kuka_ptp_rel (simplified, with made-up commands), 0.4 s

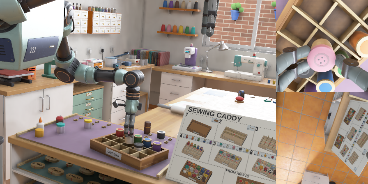R joints 107 -22 8 7 -114 -66, 624 3 1413, 0 0 -100, 0 100 0, 126, tips 0 -75 146, 12 74 147, -12 74 147. L joints -13 40 112 39 -94 -73, 358 386 950, 0 0 -100, -5 100 0, 33, tips 0 26 145, 12 -24 147, -12 -24 146. Torso joints 882. Base. Camera 581 -1020 1436, -14 97 -21, 98 16 7

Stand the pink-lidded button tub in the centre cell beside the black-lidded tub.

R: PTP_REL {A1 -0.08, A2 0.01, A3 0.12, A4 -0.03, A5 -0.05, A6 -0.01}
L: PTP_REL {A1 1.13, A2 -3.45, A3 -3.65, A4 -2.56, A5 0.16, A6 -3.64}
L: GRIP(17.7)
